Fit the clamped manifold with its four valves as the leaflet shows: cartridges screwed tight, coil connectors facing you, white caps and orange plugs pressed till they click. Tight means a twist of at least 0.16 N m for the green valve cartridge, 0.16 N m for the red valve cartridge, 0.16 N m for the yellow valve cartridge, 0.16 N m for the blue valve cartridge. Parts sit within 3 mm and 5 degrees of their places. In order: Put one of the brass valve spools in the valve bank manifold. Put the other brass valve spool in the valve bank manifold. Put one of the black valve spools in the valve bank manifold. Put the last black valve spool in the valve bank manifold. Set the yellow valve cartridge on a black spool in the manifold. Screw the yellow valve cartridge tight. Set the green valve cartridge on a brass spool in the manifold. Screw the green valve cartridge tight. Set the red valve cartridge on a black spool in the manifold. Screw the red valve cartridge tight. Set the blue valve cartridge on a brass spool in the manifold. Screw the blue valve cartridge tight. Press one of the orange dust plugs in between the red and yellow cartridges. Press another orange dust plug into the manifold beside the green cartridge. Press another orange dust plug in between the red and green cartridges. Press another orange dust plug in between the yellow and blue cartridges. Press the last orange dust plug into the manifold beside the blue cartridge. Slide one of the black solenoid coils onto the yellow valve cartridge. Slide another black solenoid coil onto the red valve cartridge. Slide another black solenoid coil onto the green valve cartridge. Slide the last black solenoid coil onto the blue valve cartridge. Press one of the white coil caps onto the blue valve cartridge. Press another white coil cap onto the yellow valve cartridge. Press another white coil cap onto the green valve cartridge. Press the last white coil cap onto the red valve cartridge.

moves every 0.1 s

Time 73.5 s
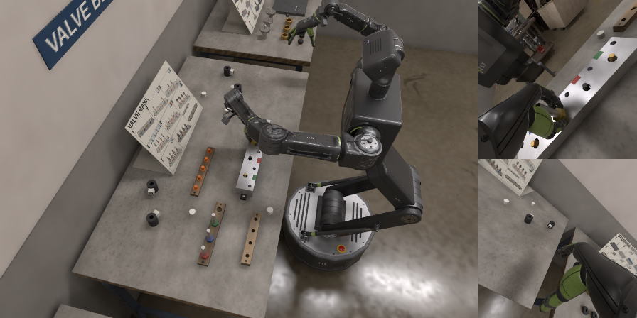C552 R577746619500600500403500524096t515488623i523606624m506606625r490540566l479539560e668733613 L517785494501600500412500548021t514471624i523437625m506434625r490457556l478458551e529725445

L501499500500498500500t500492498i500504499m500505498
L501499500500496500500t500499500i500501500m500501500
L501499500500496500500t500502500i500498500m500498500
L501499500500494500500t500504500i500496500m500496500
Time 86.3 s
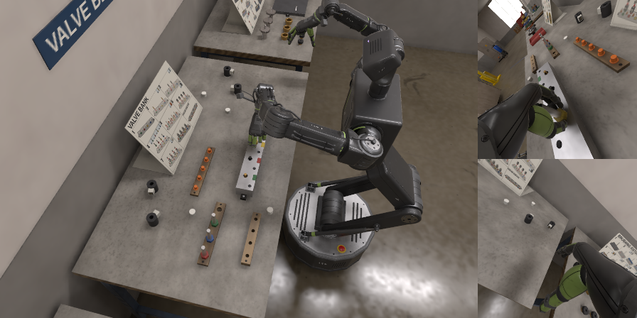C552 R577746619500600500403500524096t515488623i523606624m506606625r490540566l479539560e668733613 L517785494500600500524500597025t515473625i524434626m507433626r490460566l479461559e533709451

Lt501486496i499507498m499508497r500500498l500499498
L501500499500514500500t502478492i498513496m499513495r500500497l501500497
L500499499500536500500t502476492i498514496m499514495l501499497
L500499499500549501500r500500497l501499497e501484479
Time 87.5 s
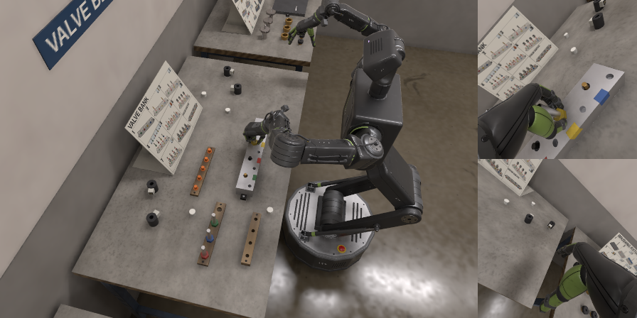C552 R578746619499600500403500524096t515488623i523606624m506606625r490540566l479539560e668733613 L518785495500600499580499440019t517471624i524438625m506436625r490459557l479459552e537701414

L496499498500537500500
L497499498500531500500e508485496
L497500498500530500500t497477491r500499499
L496500498500525500500e504487506
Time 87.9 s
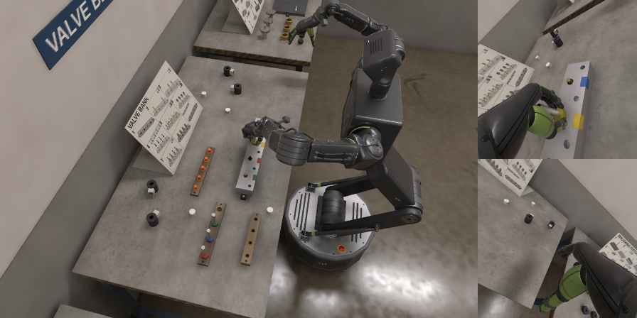C552 R577746619499600500403500524096t515488623i523606624m506606625r490540566l479539560e668733613 L518785495500600499544499410019t517470624i524438625m506436625r490458556l478458551e540695411

L496499499501521500500e498507495
L496499499501519500500e494527483
L496499499500519499500e492539481
L496499499500519499500t496477492r500499500e493541483
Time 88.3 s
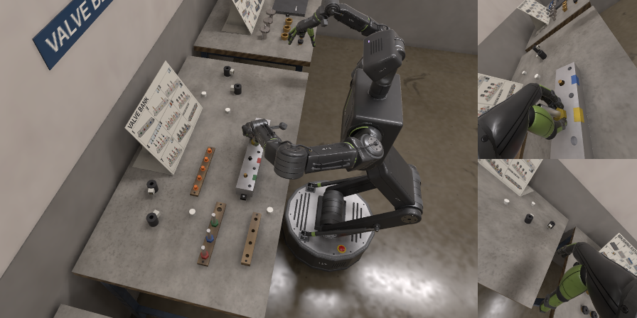C552 R578746619499600500403500524096t515488623i523606624m506606625r490540566l479539560e668733613 L518785495500600499516499401019t517470624i524438625m506436625r490458556l478458551e538704405

L496499499500524500500e493544488
L496499499500533500500e491551497
L496499498500539499500e490548508
L496499498501545499500
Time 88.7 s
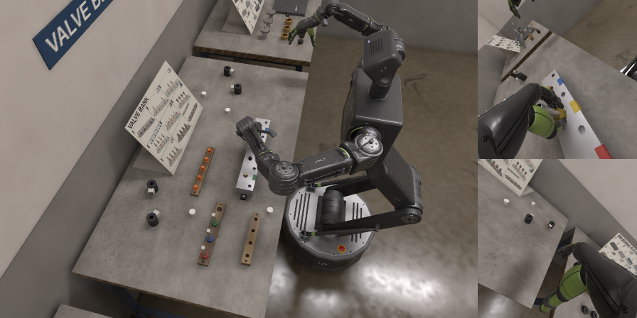C552 R578746619499600500403500524096t515488623i523606624m506606625r490540566l479539560e668733613 L518785494499600499464499407019t517470624i525437625m506435625r490457556l478458551e535723404

L496499499500551499500
L497499500500553499500t495478492e486511547
L497499500500553499500
L498499500500547499500
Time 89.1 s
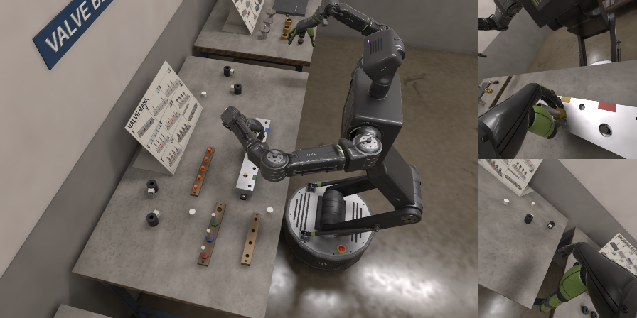C552 R577746619499600500403500524096t515488623i523606624m506606625r490540566l479539560e668733613 L517785494500600500409500458018t518469624i525437625m506435625r490457556l478458551e530730421

L499499500500541500500e495495541
L499499500500539500500t493480492
L500499500499537500500
L500499500499528500500t489481493i498511497e500497526
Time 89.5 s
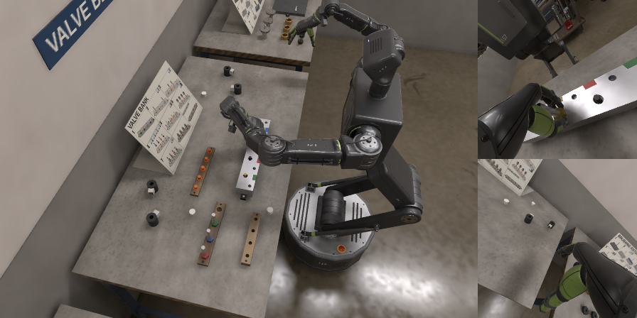C552 R577746619500600500403500524096t515488623i523606624m506606625r490540566l479539560e668733613 L517786494500600500401500512017t521468623i524437625m506435625r490457556l478458551e528729436

L500499500499519500500
L500499500500514500500t486481492
L501499498500494500500
hold
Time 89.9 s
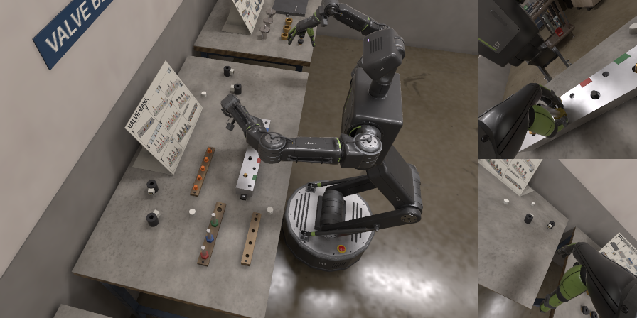C552 R577746619500600500403500524096t515488623i523606624m506606625r490540566l479539560e668732613 L517785494500600501401500516017t521468623i524437625m505435625r490457556l478458551e529729439

L500499499
hold
hold
L500500500t494490497i499505498m501507497
L500501500t499500500i499500500m500501500
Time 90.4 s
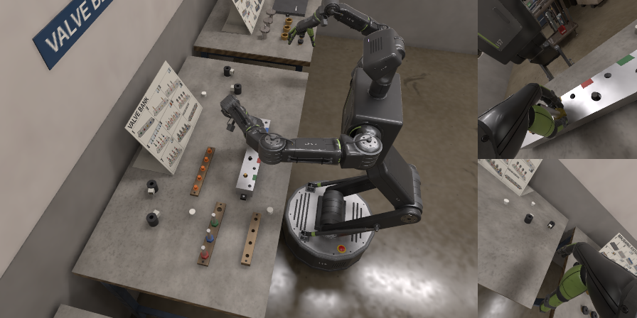C552 R577746619500600500403500524096t515488623i523606624m506606625r490540566l479539560e668732613 L517785494500600500401500515018t521468623i524437625m505435625r490457556l478458551e529729438

Lt500502500i500498500m500498500
Lt499504500i500496500m500496500
Lt497511500i500489500m500489500r500501502l500501501
L501499499t495516500i500484500m501485500r500500504l501503503
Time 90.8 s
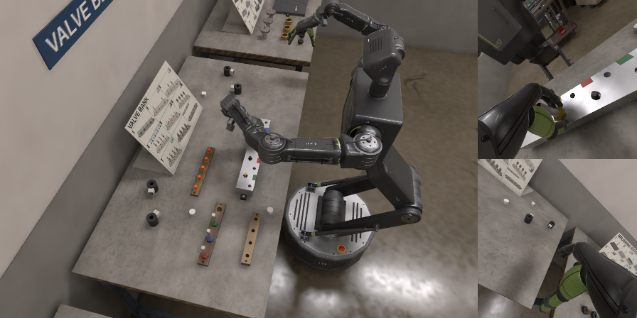C552 R577746619500600500403500524096t515488623i523606624m506606625r490540566l479539560e668732613 L517786494500600500401500516032t520476624i524430625m505428625r490458557l478459552e529729439

L501489499t495512501i500483500m501485500r500501504l500502505
L501476498t496506501i500488500m501489500r500503504l500501503
L501458498500497500500i500499500m501500500r500502504l500500502e501478497
L500448495500493500500i500504500m500505500r500501505l500499503e502473492
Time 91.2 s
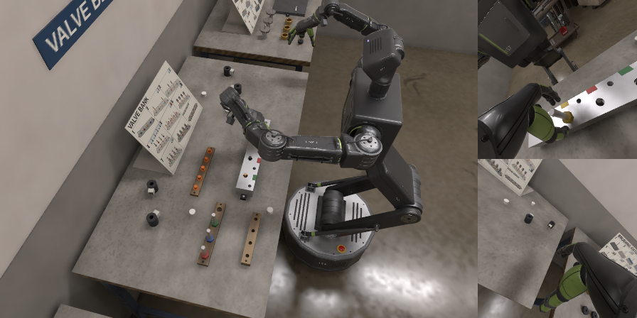C552 R577746619500600500403500524096t515488623i523606624m506606625r490540566l479539560e668732613 L517773494500600500401500513053t516485625i524418625m506417625r490460563l478461556e529724438

L494456482500484500500e502477478
L487472466500475500500l500500502
L482488456500470500500
L481499454501468500500l501500501
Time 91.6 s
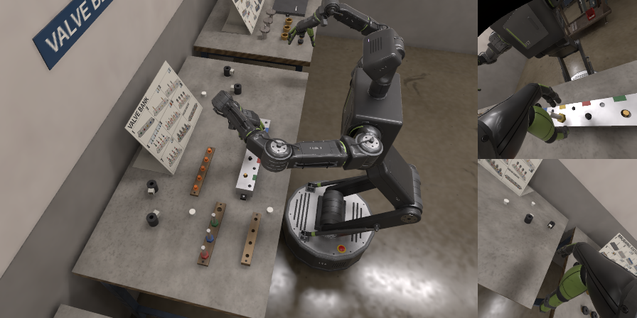C552 R577746619500600500403500524096t515488623i523606624m506606625r490540566l479539560e668732613 L510763480499600500403499475049t515485625i524421625m506421625r490460566l478461558e530718422

L482503456501467499500l501500501e512503450
L483503458500467499500e515501454
L483502459500467500500e518501456
L484502459500466500500
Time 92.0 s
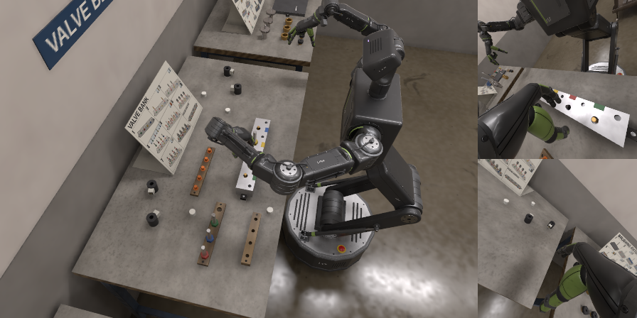C552 R577746619500600500403500524096t515488623i523606624m506606625r490540566l479539560e668733613 L502764462500600500427500431049t515485625i524421625m506421625r490460566l479460559e536719401

L484502460500466500500
L484502460500466500500
L484503460500466500500
L484503460500466500500e525501469
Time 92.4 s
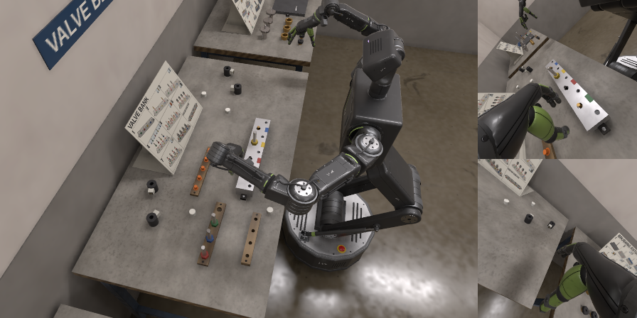C552 R577746619500600500403500524096t515488623i523606624m506606625r490540566l479539560e668733613 L495766445500600500471500404049t515485625i524421625m506421625r490460566l479460559e546721385

L484503460500466501500e526500471
L484502460500466501500e524501475
L483502459500467500500
L482503458500467500500
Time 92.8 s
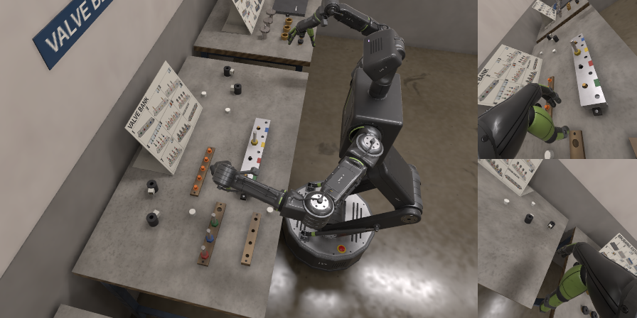C552 R577746619500600500403500524096t515488623i523606624m506606625r490540566l479539560e668732613 L488767427500600500522500402049t515485625i524421625m506421625r490460566l479460559e556722374

L481503456500467500500
L481503455500468501500
L482504456500471501500
L483505458500475500500
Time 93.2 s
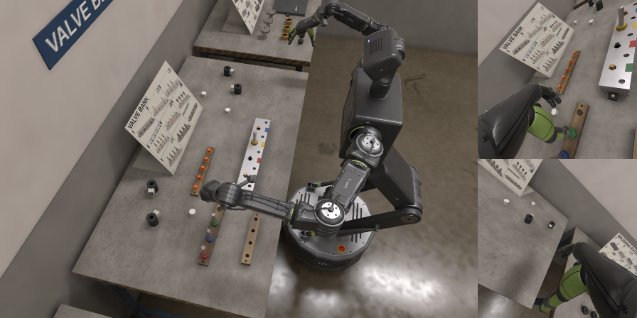C552 R577746619500600500403500524096t515488623i523606624m506606625r490540566l479539560e668732613 L479769408500600501563500423049t515485625i524421625m506421625r490460566l479460559e564724369

L487508470499483500500
L493510484499491500500
L497506494
L499502498e502498500
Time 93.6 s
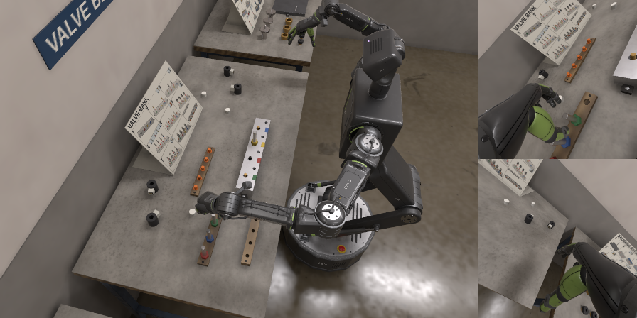C552 R577746619500600500403500524096t515488623i523606624m506606625r490540566l479539560e668732613 L476772401500600500573500431049t515485625i524421625m506421625r490460566l479460559e565725368

Le501497500
hold
L501500501500500500500t500495499i500504500m500505500
L501506501
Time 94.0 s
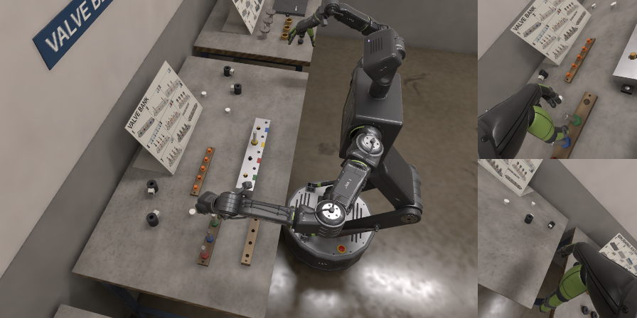C552 R577746619500600500403500524096t515488623i523606624m506606625r490540566l479539560e668732612 L476773401500600500572500431044t515483624i524423625m506424625r490460566l479460559e565724368

L501514501t500495500i500504501m500505500
L502524501t499496500i500504500m500505500
L501532501i500504500m500505500
L501534501t500496500i500505500m500505500
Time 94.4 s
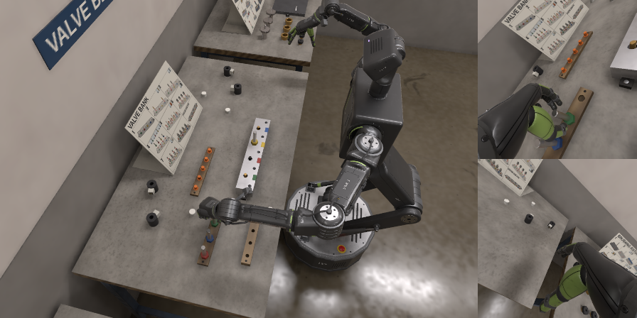C552 R577746619500600500403500524096t515488623i523606624m506606625r490540566l479539560e668732612 L477785402500600500572500431034t515478624i524428625m506430625r490460566l479460559e565726368

L500532500500499501500i500504500m500505500
L500523500t500496500i500504500m500505500
L500514500t500496500i500505500m500505500
L500506500t500496500m501500500
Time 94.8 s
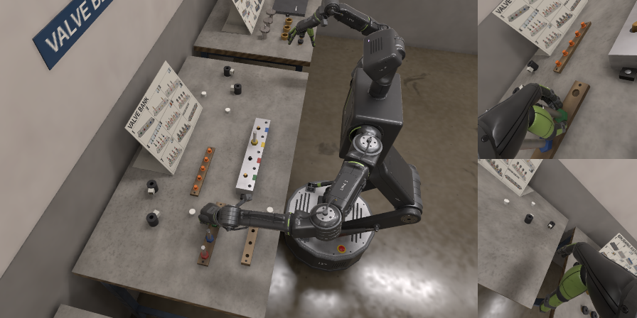C552 R577746619500600500403500524096t515488623i523606624m506606625r490540566l479539560e668732612 L477794402500600500573500432025t515474624i524434625m506435626r490460566l479460559e564729368

Lt500501500i500505500m500499500
Li500505500
Lt500496499i500501499m500502499
Lt501487497i499505498m500506498r500500498l500500499
Lt501486497m500507498r500500497l500500497
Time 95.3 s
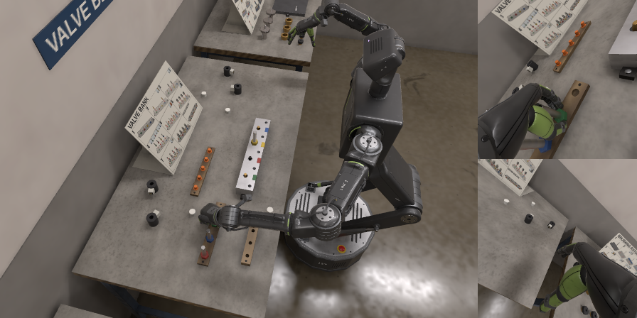C552 R577746619500600500403500524096t515488623i523606624m506606625r490540566l479539560e668732612 L477794402500600500573500432023t515473624i524436625m506435625r490460566l479460559e564729368

L501499500t501489498
Lt501488497i499506499m500507498r500500497l501500498
L500497500t501486496i499507498m499508497r500500497l501499498
L500488500t500485496l501499498
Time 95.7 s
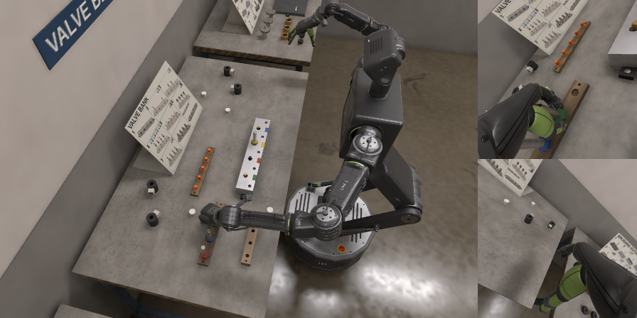C552 R577746619500600500403500524096t515488623i523606624m506606625r490540566l479539560e668732612 L477794402500600500573500432021t516472624i524437625m506435625r490460562l479460556e564729368

L501478501500497500500t500484496i498508498m500509497r500500497l500500498
Re500500501 L504471506500486499500t500484495m500510496l500500498e510488494
L508470511500475499500t501481494i498509497m500511495r500499497l500500498
L511477516500471500500t501479493i499510497m500512495l500499498
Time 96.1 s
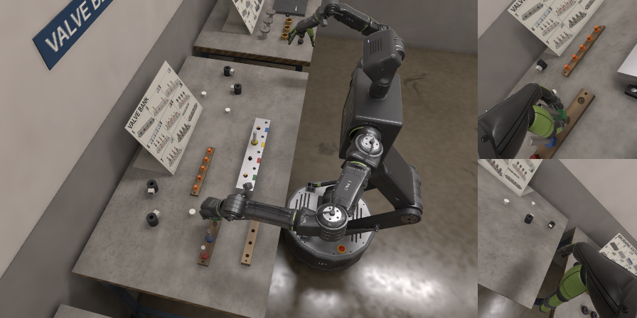C552 R577746619500600500403500524096t515488623i523606624m506606625r490540566l479539560e668732613 L478783404500600500585500447020t516471624i523437625m506435625r490460559l479460553e568725366

L513487520500470500500
L513493523500469500500r499499499l500499499
L512495524500467500500r499499499l500499499
L512495524500465501500
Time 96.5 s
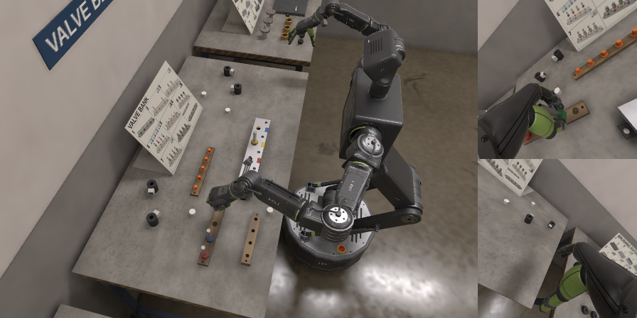C552 R577746619500600500403500524096t515488623i523606624m506606625r490540566l479539560e668732613 L484779414501600500600499490019t516471624i524438625m506435625r490458557l478458551e569724365

L513495523500464501500
L513495524501464501500r500499499e473489519
L513496524501464500500
L514496524500464499500
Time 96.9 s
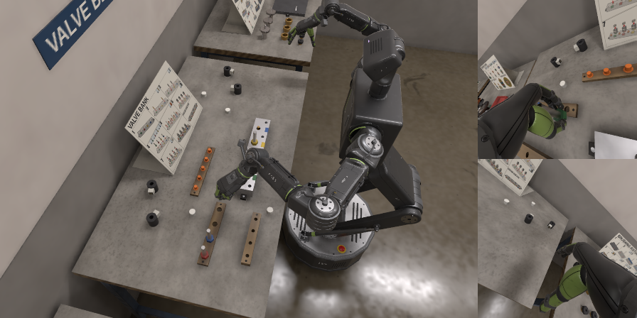C552 R577746619500600500403500524096t515488623i523606624m506606625r490540566l479539560e668732613 L490777424499600501591501542019t516471624i524438625m506435625r490458556l478458551e559720373

L515497524500464499500
L514497524500464499500
L515497524501464499500e469491539
L516497526501464499500e472485542
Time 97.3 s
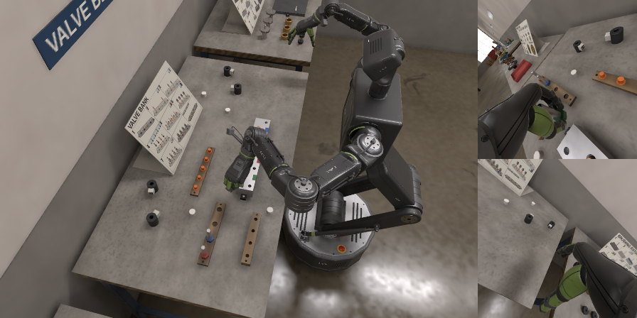C552 R577746619500600500403500524096t515488623i523606624m506606625r490540566l479539560e668732613 L496776434499600500556500583019t516471624i524438625m506435625r490458556l478458551e545717387

L516496527500464498500e476478545
L517497528500465498500e481476545
L518497529501467499500e486476544
L516499525501473499500e491479538
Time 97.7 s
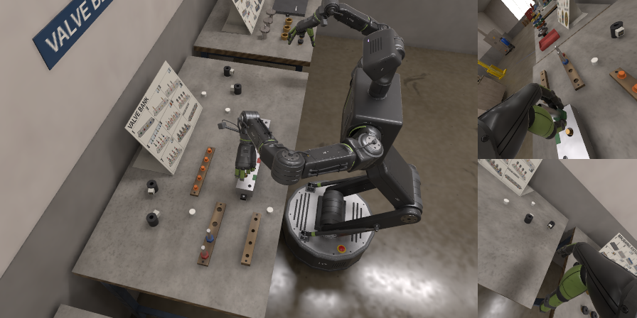C552 R577746619500600500403500524096t515488623i523606624m506606625r490540566l479539560e668732612 L503775446499600500508500600019t516471624i524438625m506435625r490458556l478458551e537708406

L512504517501482499500e495485528
L507506509501490499500e498491517
L503503503
L501500500
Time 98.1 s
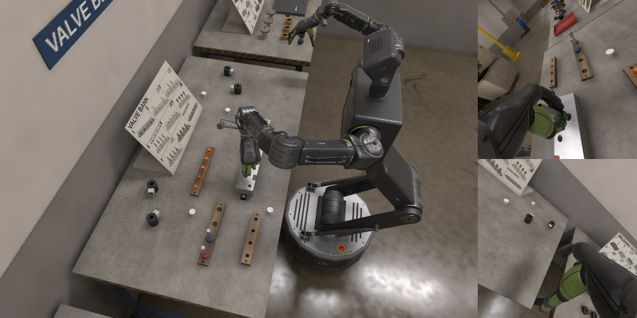C552 R577746619500600500403500524096t515488623i523606624m506606625r490540566l479539560e668732613 L507777452500600500489500599019t516471624i524438625m506435625r490458556l478458551e535703414

hold
hold
L500500499
L499502498
L499503498
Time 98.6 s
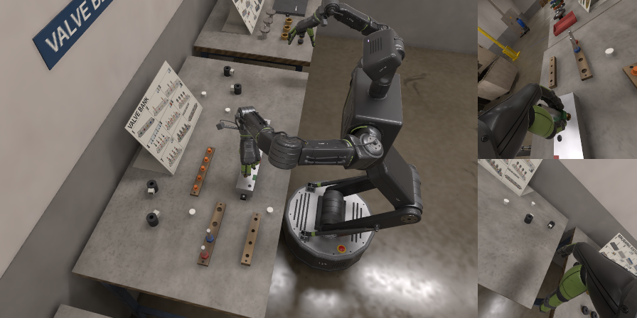C552 R577746619500600500403500524096t515488623i523606624m506606625r490540566l479539560e668732613 L506778451500600500490500599019t516471624i524438625m506435625r490458556l478458551e535704414

L499503498
L499502498
L500502498t500479493i498508498m499513495r500499500
L502503498
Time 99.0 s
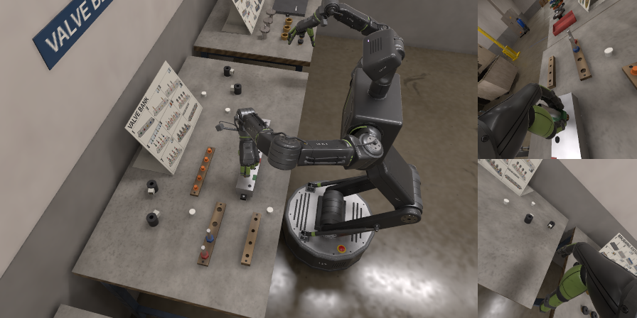C552 R577746619500600500403500524096t515488623i523606624m506606625r490540566l479539560e668732613 L506779451500600500490500599019t515471624i524438625m506435625r490457556l478458551e535704414

L502503498
L501504499
L500505499
L500505500
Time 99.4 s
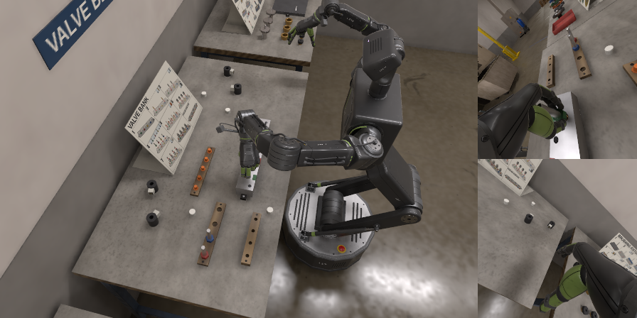C552 R577746619500600500403500524096t515488623i523606624m506606625r490540566l479539560e668732613 L506781451500600500490500599019t515471624i524438625m506435625r490457556l478458551e535706414

L500503499
L501503498
L501504499
L501505499
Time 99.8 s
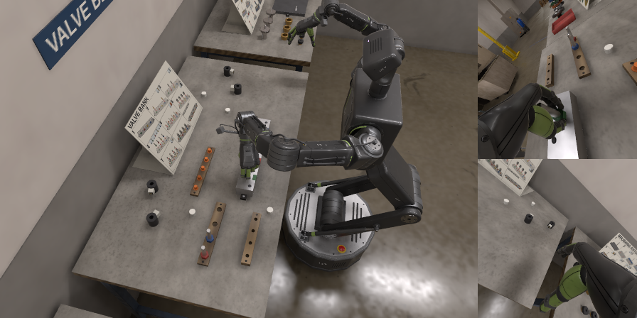C552 R577746619500600500403500524096t515488623i523606624m506606625r490540566l479539560e668732613 L506783451500600500490500599019t515470624i524438625m506435625r490457556l478458551e534706414

L500499499
L501499499
hold
hold
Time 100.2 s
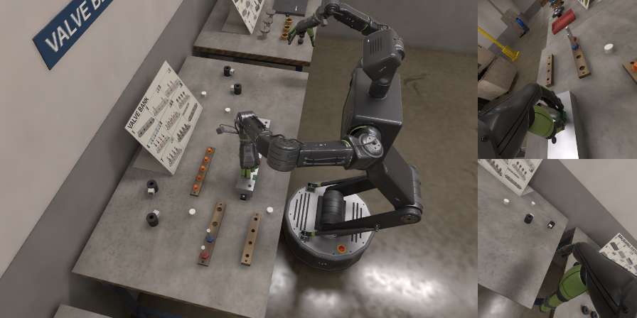C552 R577746619500600500403500524096t515488623i523606624m506606625r490540566l479539560e668732613 L506783451500600500490500599019t515470624i524438625m506435625r490457556l478458551e534706414

hold
hold
hold
L501499498
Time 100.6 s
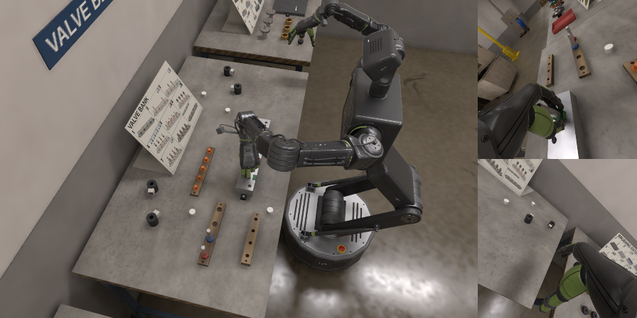C552 R577746619500600500403500524096t515488623i523606624m506606625r490540566l479539560e668732613 L506783451500600500490500599019t515470624i524438625m506435626r490457556l478458551e534706414

L501498498500499500500
L500499498
L500500498
L500503498
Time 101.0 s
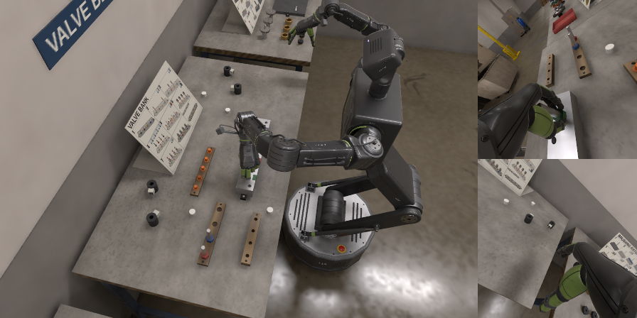C552 R577746619500600500403500524096t515488623i523606624m506606625r490540566l479539560e668732613 L506783451500600500489500599019t515470624i524438625m506435626r490457556l478458551e534707414

L501504498
L501504499
hold
hold
L501499498t499479493m500513494
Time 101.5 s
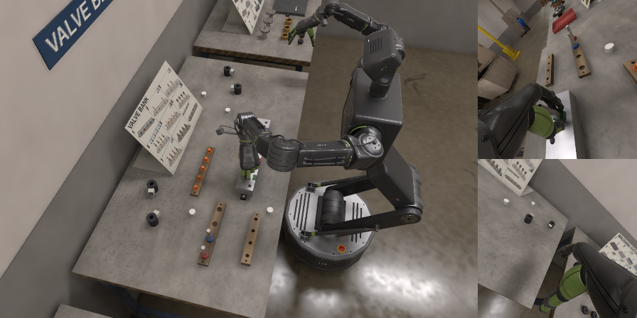C552 R577746619500600500403500524096t515488623i523606624m506606625r490540566l479539560e668732613 L506784451500600500489500599019t515471624i524439625m506436625r490457556l478458551e534707414

hold
hold
hold
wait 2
L501499499500521500500
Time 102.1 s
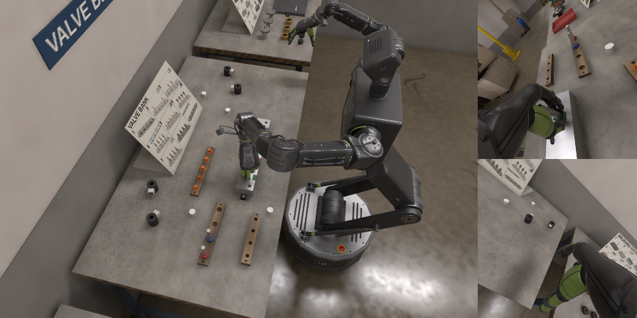C552 R577746619500600500403500524096t515488623i523606624m506606625r490540566l479539560e668732613 L506784451500600500489500599019t515471624i524439625m506436625r490457556l478458551e534707414

L501499499500543500500
L500499499500551501500e511489478
L500499499500551501500
L500499498499551500500e515502464
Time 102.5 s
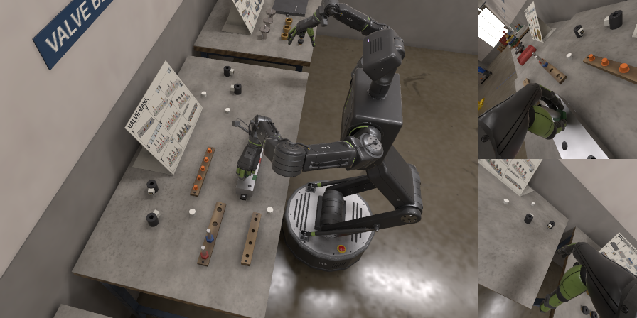C552 R577746619500600500403500524096t515488623i523606624m506606625r490540566l479539560e668732613 L506784451500600500555500584019t515472624i524440625m506436625r490457556l478458551e538704405

L500499498499551500500
L500499498500552501500e524519451
L499499497500552501500
L499499496499551500500e533524452
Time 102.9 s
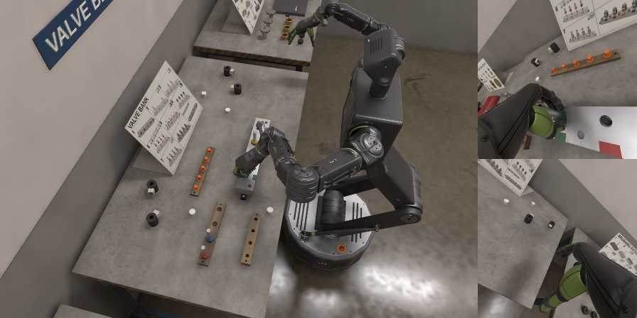C552 R577746619499600500403500524096t515488623i523606624m506606625r490540566l479539560e668732613 L507784452501600500598499522019t516472624i524440625m506437624r490457556l478458551e548710386

L499499496499551501500
L499499496500547501500
L499500496500542500500t497478492i499506497m500511495
L499500496500538500500
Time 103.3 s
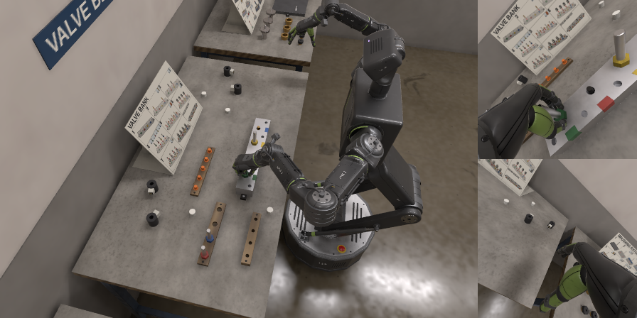C552 R578746619499600500403500524096t515488623i523606624m506606625r490540566l479539560e668732613 L507784452501600500588499453019t516471624i524439625m506436625r490457556l478458551e559717373

L499500496500536500500
L498500496500534500500t496480493
L498500497500534500500
L498500497500534500500
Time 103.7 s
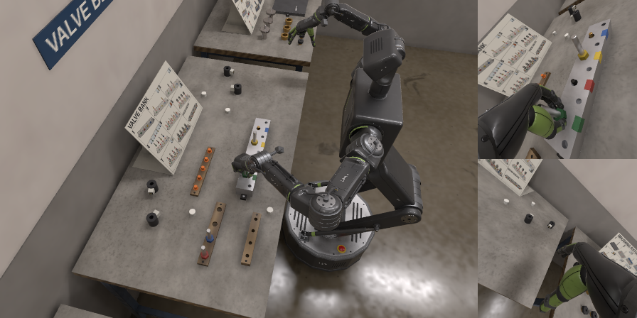C552 R578746619499600500403500524096t515488623i523606624m506606625r490540566l479539560e668732613 L508784452501600499554499416019t516470624i525438625m506435625r490457556l478458551e561718371

L498499497501534500500
L498499497501536500500
L498499497501543500500
L498499497500547500500e474503523
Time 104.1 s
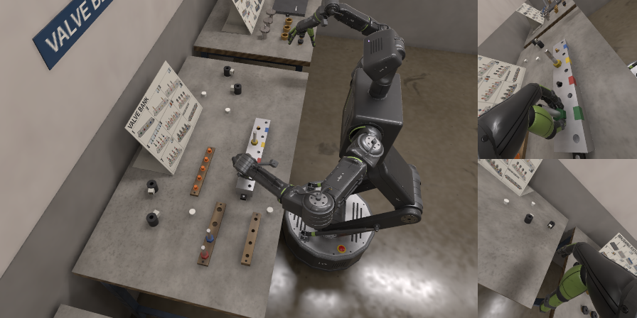C552 R578746619499600500403500524096t515488623i523606624m506606625r490540566l479539560e668732612 L508784451500600499501499400019t515470624i525438625m506434625r490457556l478458551e556721375

L498499498500550500500
L498499498500551500500m499515494e469502534
L499499498500552499500
L499499499500552500500e472500540
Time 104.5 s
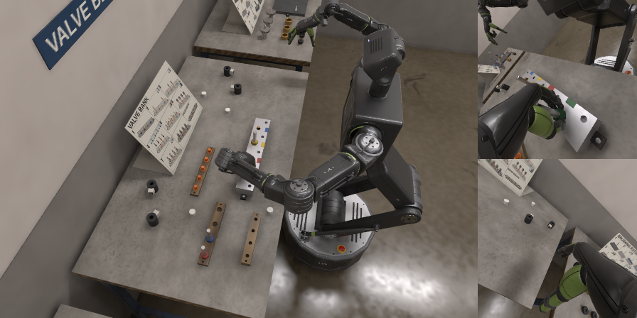C552 R577746619500600500403500524096t515488623i523606624m506606625r490540566l479539560e669732612 L507784450500600500432500427018t514470624i524439624m506434625r490457556l478458551e543722389

L499499499500552500500
L499499499499552500500e479497540
L499499500499551500500
L500499500499545500500
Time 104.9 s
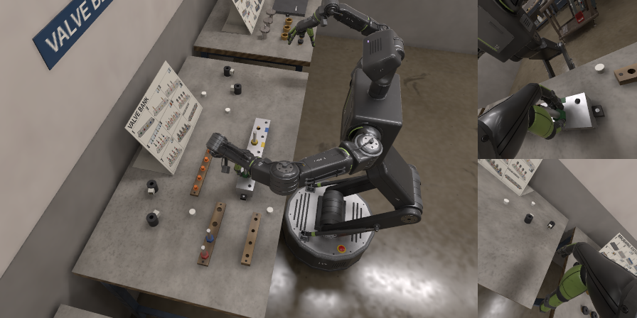C552 R577746619500600500403500524096t515488623i523606624m506606625r490540566l479539560e668732613 L507784450500600500400500495018t514470624i524439624m506435625r490457556l478458551e535721404

L500499500500526500500
L501499500500509500500t500480493i498505499
hold
hold
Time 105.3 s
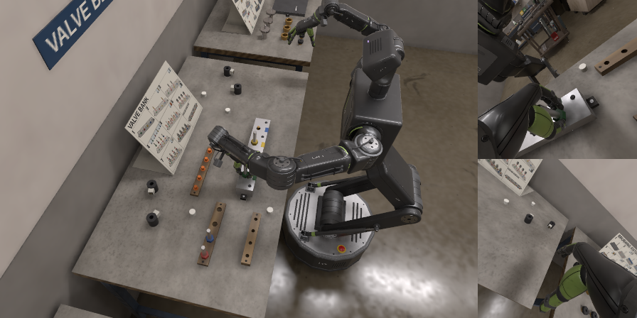C552 R577746619500600500403500524096t515488623i523606624m506606625r490540566l479539560e668732613 L506784450500600500402500518019t514471624i524439625m506435625r490457556l478458551e533722408

L501499500500498500500t500486496i499503499m500509497
L501499500500496500500t500497499i500501499m500502499
Lt500502500i500499500m500499500
L501499499500495500500t500503500i500496500m500497500e501497498
